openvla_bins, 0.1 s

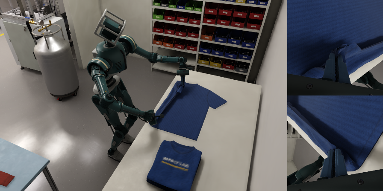R 93 180 1836, 31 17 93, 26 93 -26, 4. L 354 -109 2118, 2 99 10, -84 7 -54, 4. Base. Camera 2156, -3 -78 -63

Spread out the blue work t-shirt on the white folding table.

125 125 127 125 126 119 4 123 123 126 124 135 132 5 128 128 128
